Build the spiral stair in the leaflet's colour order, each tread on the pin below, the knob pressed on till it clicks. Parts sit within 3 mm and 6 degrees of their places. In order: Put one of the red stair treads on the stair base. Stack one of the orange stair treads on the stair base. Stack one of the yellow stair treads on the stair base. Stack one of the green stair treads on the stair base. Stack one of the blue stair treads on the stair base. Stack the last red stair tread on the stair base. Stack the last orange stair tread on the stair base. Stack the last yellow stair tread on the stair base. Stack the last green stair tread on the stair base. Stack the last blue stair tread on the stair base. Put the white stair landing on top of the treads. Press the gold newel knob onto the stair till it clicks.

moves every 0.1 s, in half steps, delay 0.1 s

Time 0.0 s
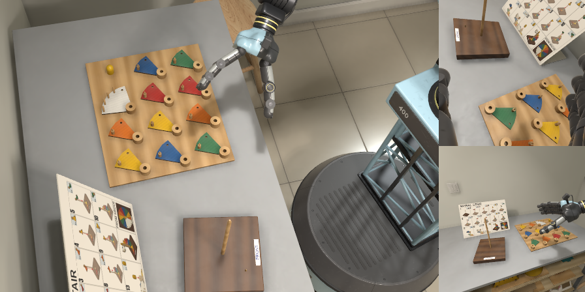C561 R529793447465547419407475525153t500408676i530590678m500590678r470590678e605657494

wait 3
Re494498506
R500502500e490496510
R500502500e486494512
Re487494514
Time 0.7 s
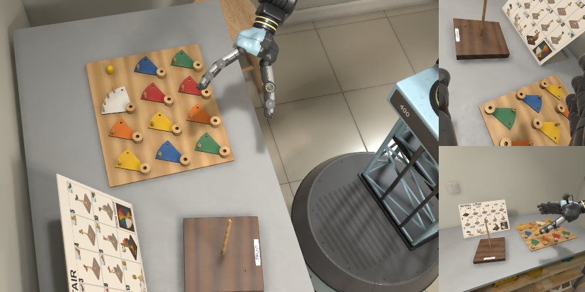C561 R529793447465547419407475525153t500408676i530590678m500590678r470590678e604657495

Re487492514
Re483492516
Re480492518
Re481490519
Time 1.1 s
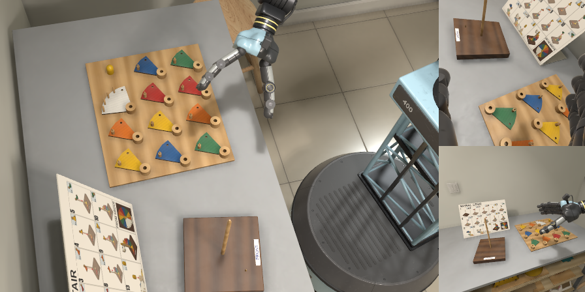C561 R529793447465547419407475525153t500408676i530590678m500590678r470590678e601656498

R500502500e479492520
Re479490520
Re479490520
Re479490520
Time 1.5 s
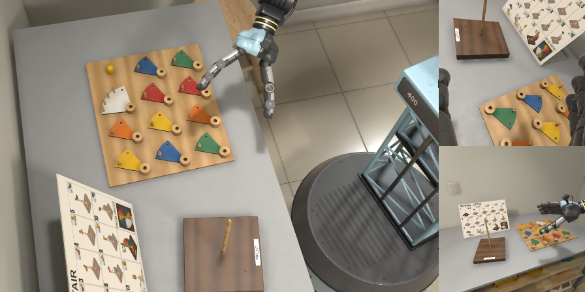C561 R529793447465547419407475525153t500408676i530590678m500590678r470590678e596653503

Re479492520
Re481492519
Re483492518
Re482492517
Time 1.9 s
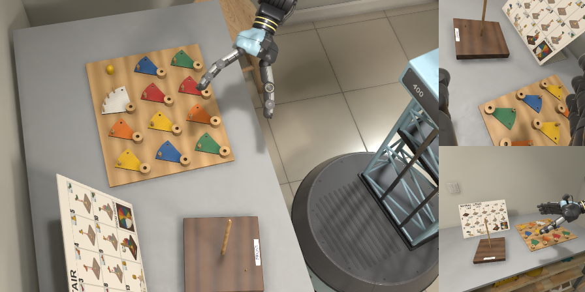C561 R529793447466547419407475525153t500408676i530590678m500590678r470590678e592652506

Re482492517
Re482494517
Re484494517
Re485494515
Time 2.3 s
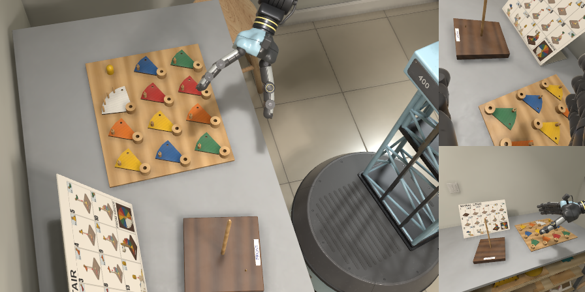C561 R529793447466547419407475525153t500408676i530590678m500590678r470590678e588651511

Re485494515
Re485494515
Re485494515
R500498500e490496510
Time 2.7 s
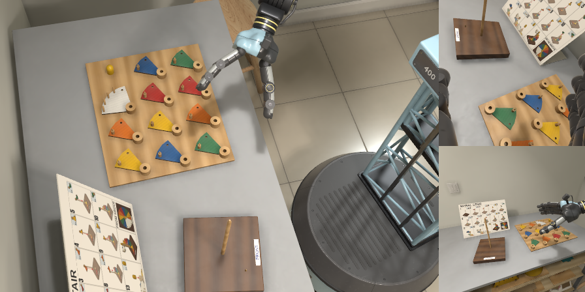C561 R529793447466547419407475525153t500408676i530590678m500590678r470590678e585650514

Re492496506
Re496496505
hold
Re498496501
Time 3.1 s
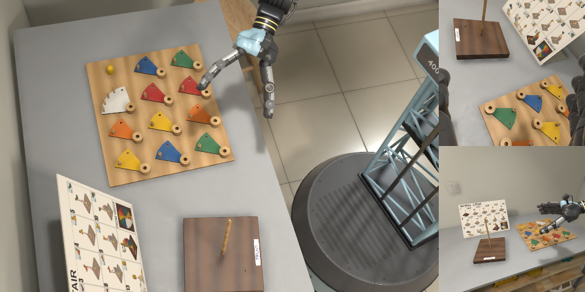C561 R529793447466547419407475525153t500408676i530590678m500590678r470590678e583650515

hold
hold
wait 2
Ri500502499r500502499
Ri500509496r500509496
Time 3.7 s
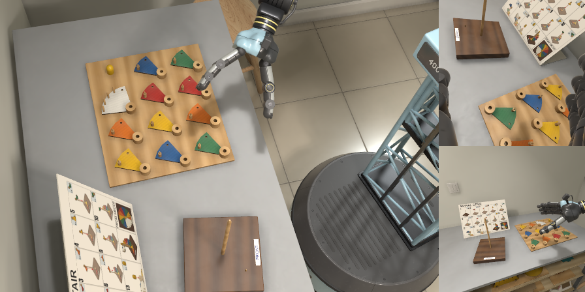C561 R529793447465547419407475525153t500408676i530590678m500590678r470590678e583650515

Ri500517491r500517491
Ri500522488r500522488
Ri500519488r500519488
Ri500516489r500516489
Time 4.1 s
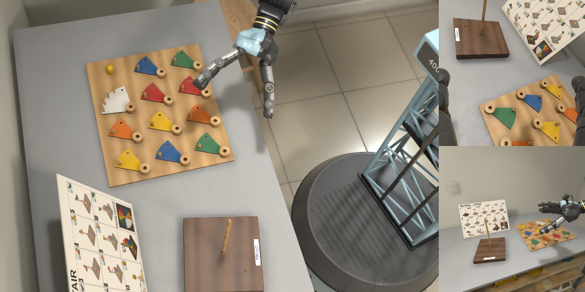C561 R529793447465547419407475525153t500407676i530610668m500590678r470610668e583650515

Ri500512491r500512491
hold
hold
R494504506504504491500t500503500m500498500
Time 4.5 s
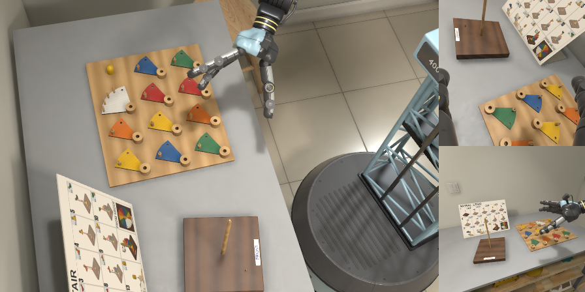C561 R529793447465547419407475525153t500407676i530623658m500590678r470623658e583650515

R489508513509510479500t500506500m500494500
R479508520515516469500t500509500m500491500
R474510528520522462500t500510500m500490500
R466508534523530458500t500510499m500490499
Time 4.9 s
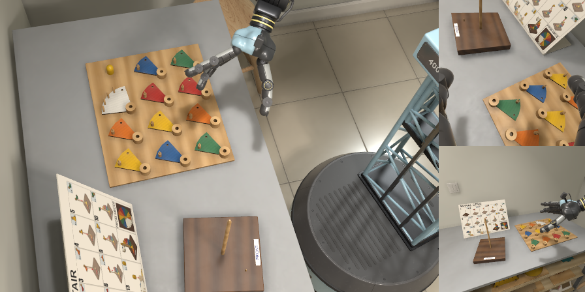C561 R527795449467556424406486530147t500414676i530623658m500584679r470623658e581645509

R463504536525536457500t500508499m500490499
R461500537525540462500t500507500m500490500
R460496535525542466500t500506500m500490500
R461494537524546469500t500507500m500489500
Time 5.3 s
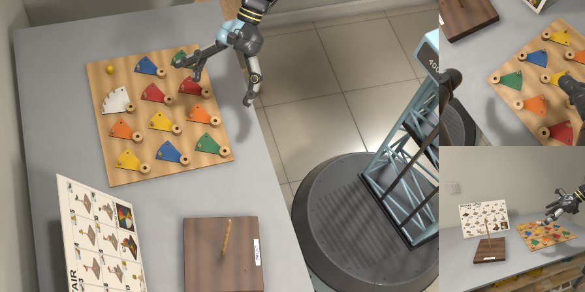C561 R519796459470578445417507555121t500425676i530623658m500569678r470623658e576632488

R460494535523550472500t500507500m500489500
R462496534522552477500t500508500m500489500
R464498531521554480500t500508500m500489500
R469504530520556482500t500509500m500489500
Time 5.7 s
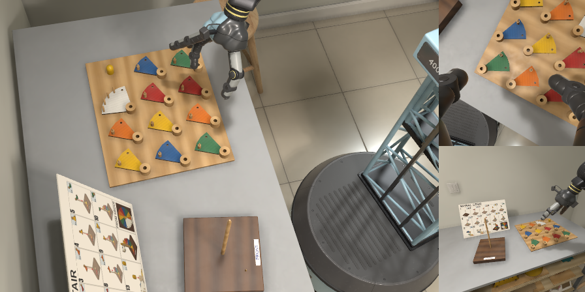C561 R511795466470589465440511579102t500432676i530623658m500557678r470623658e573627476

R472508529521558484500t500509499m500489500
R478516527521560489500t500509499m500488500
R484520525520560491500t500509500m500490500
R493528524519556492500t500509500m500495500
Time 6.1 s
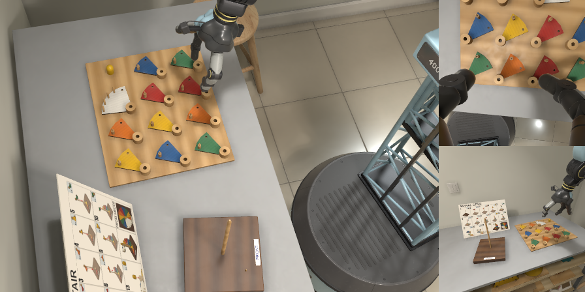C561 R505798473471595492484503599076t500443676i530623658m500542678r470623658e567627455

R495532521518550495500t500510500m500496500
R501540520519550497500t500511500m500498500
R514554526523562501500t500512500e463546456
R525568530529570503500t500503500i500501499m500493499r500501499e462556484
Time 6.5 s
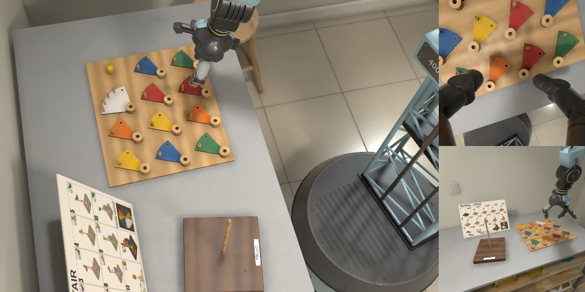C561 R504804479475596513521492597060t500454676i530623658m500537678r470623658e560635440

R530568530527562504500t500509498i500498502m500482496r500498502e462560498
R530560522523548506500t500502500i500502498m500501500r500502498e466560487
R522550515519538510500t500503500e470556482
R519548510518534513500
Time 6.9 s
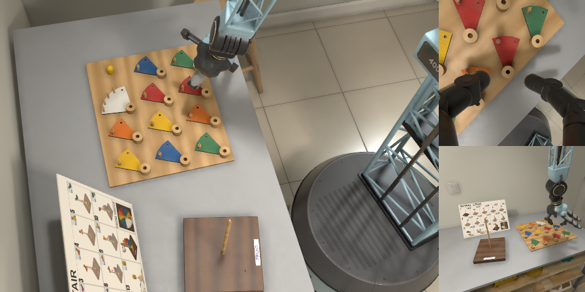C561 R510817485482591538559479578046t500461675i530622659m500530677r470622659e553646438

R515548510517532518500i500503497r500503497
R512548505516530521500
R507546501513526525500
R504544495512524527500i500504496
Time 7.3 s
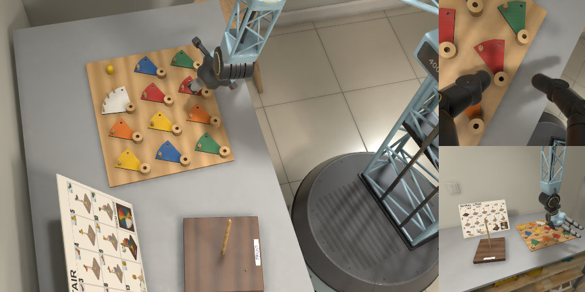C561 R512826487481583552577481560052t500461675i530622659m500536678r470622659e548658436

R503540494510520527500r500504496
R501532490506516524500
R501524493503510519500
R501518493501506515500
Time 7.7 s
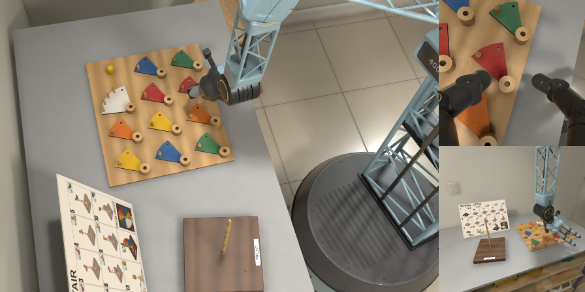C561 R512833486475577559587491549052t500461675i530622659m500536678r470622659e545666436

hold
hold
R500500500500500500500
hold
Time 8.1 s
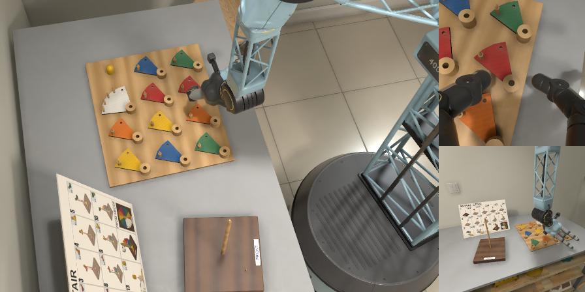C561 R512835485471574560588497547052t500461675i530622659m500536678r470622659e544669436

R501502502
R502508504
R503516505500502500500
R501524506
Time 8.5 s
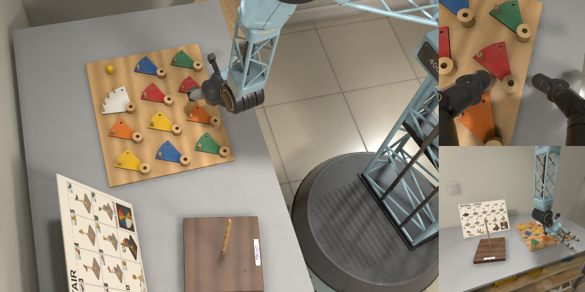C561 R512837485472574560589497546052t500461675i530622659m500536678r470622659e544671437

R500528504
R501528502
R502522499
R500516500
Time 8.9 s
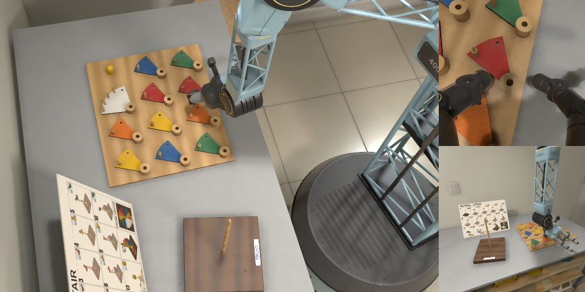C561 R512842486472574561589496546052t500461675i530622659m500536678r470622659e543675437

R500512500
hold
hold
hold
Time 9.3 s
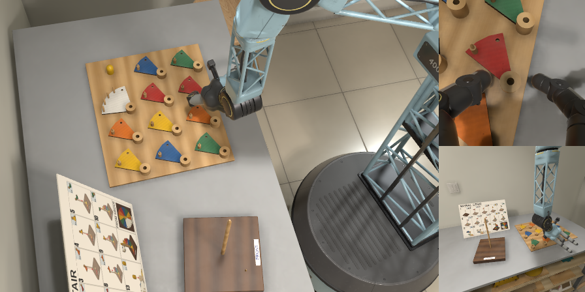C561 R512844486472574560589497546052t500461675i530622659m500536678r470622659e542678437

R500500500
R500504500
R500508500
R500508500
R500506500
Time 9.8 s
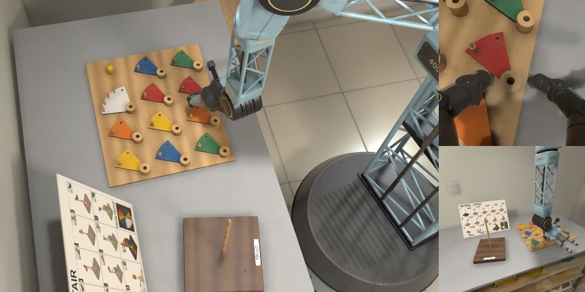C561 R512845486472574560589497546052t500461675i530622659m500536678r470622659e542679437

R500506500
R502508499
R500508500
R500506500
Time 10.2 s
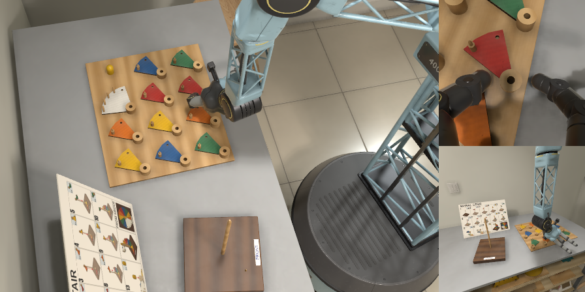C561 R512847486472574560589497546052t500461675i530622659m500536678r470622659e541681437

R500506500
R500508500
R500508500
R500500500
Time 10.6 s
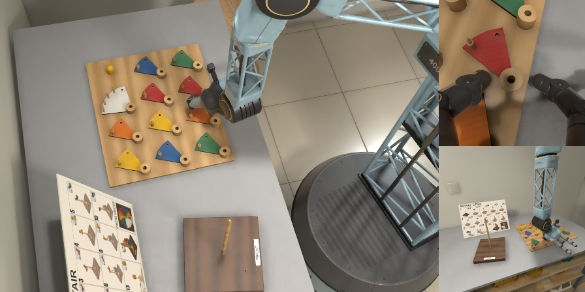C561 R512848486471574561589497546051t500462675i530622659m500536678r470622659e541682438

hold
Rt500499501
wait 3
Rt500500501i500503498r500503498
R500498500502500499500t500504500m500497500
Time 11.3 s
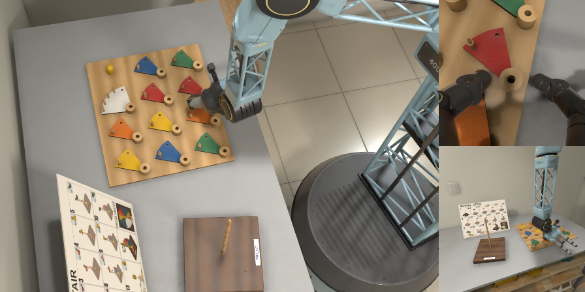C561 R512848486471574560589497546052t500462676i530622659m500536678r470622659e541682438

Rt500505500m500495500
R499498503t500506499
Rt500506499m500496500
Rt500505500m500496500
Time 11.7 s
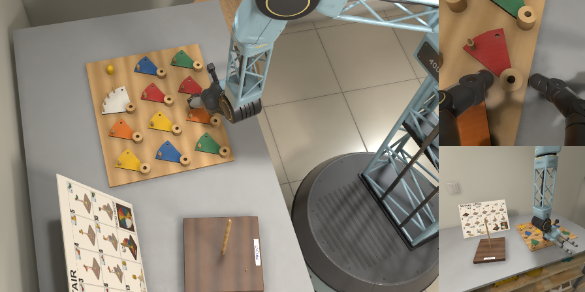C561 R512848486472574561589496546044t500466676i530624657m500532678r470624657e541682437

Rt500505500m500496500
Rt500504500m500496500
Rt500505500m500496500
Rt500505500m500496500
